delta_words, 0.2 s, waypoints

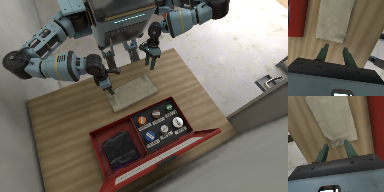R -145 774 432, 23 97 -2, 33 -9 -94, 50. L 69 773 593, -8 91 -40, -50 31 81, 47. Base. Camera 1690, 4 89 45, 100 -5 0

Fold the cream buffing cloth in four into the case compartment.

R right 10 up 1 away 3 tipaway 1 cw 8 tipleft 1 open 3 L right 9 up 2 away 1 tipaway 1 cw 1 open 2 B500500500
